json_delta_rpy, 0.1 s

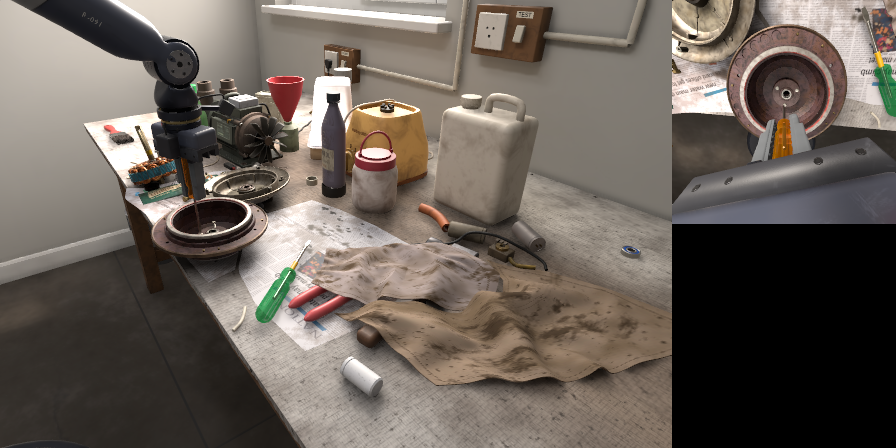R 554 32 125, 0 0 -100, 39 -92 0, 19. Base. Camera 356 -702 461, 50 71 -49, 82 -57 0

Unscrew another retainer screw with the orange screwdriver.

{"arm": {"position": {"x": 0.8, "y": 0.6, "z": -2.6}, "rotation": {"roll": 0.0, "pitch": 0.0, "yaw": 1.6}, "grip": 0.00}}
